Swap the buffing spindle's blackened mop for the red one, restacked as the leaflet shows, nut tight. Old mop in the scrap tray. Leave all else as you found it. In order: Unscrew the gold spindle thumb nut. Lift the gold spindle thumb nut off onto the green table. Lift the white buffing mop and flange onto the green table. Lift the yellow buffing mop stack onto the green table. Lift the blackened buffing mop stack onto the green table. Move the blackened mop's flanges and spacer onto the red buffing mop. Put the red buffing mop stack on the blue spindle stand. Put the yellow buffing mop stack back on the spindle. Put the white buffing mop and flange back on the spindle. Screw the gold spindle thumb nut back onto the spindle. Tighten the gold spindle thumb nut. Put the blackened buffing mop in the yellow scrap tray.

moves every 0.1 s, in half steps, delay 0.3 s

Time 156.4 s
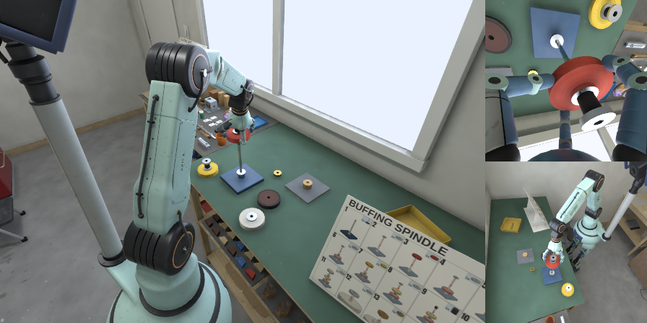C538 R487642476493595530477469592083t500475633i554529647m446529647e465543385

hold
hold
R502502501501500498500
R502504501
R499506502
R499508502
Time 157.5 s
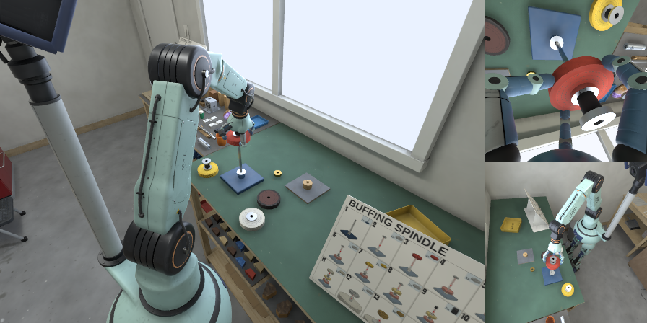C538 R487645476492595530476469592083t500475633i554529647m446529647e466543386

hold
R500502500
hold
hold
hold
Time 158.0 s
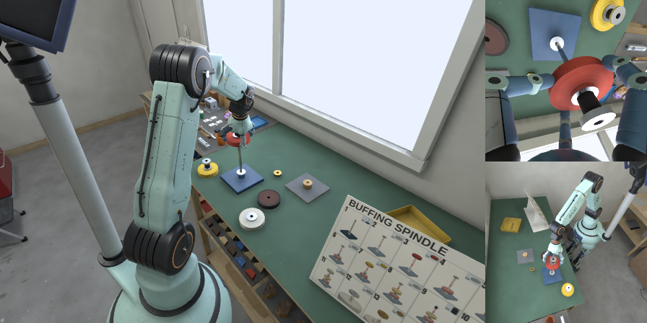C538 R487647476493595530476469592083t500475633i554529647m446529647e466544387

R501500498
R500504500
R500510500
R500514500
R500518500
R500522500
R500524500
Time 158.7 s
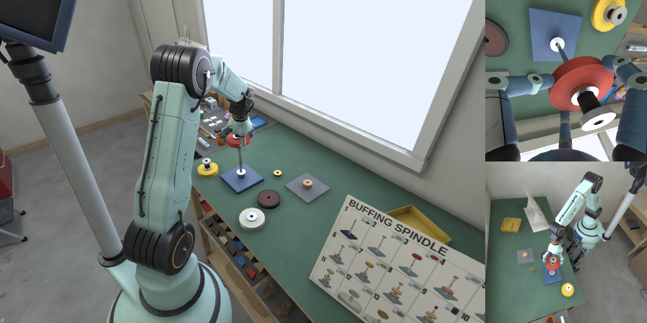C538 R487649476492595530476469592083t500475633i554529647m446529647e466544387

R501524498
R501526498
R500526500
R500526500
R500530500
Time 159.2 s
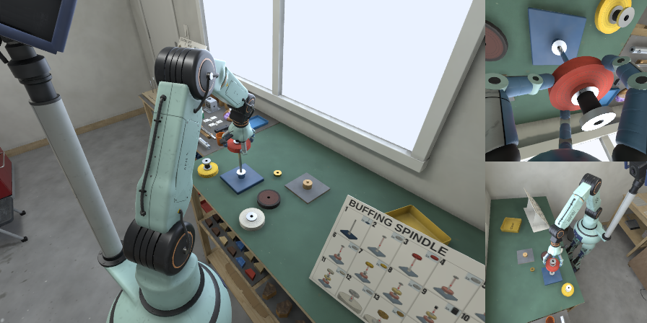C538 R487655476492595530476469592083t500475633i554529647m446529647e467546390

R500540500
R500548500
R499556497
R499562497
R500566500
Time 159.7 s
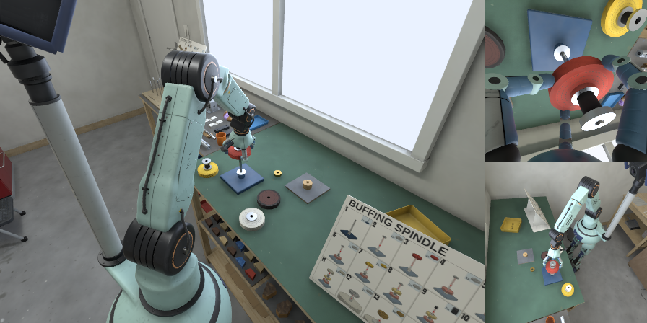C538 R487664476492595530476469592083t500475633i554529647m446529647e469549394

R500566500
R500560500
R501550498
R501536498
R500524500
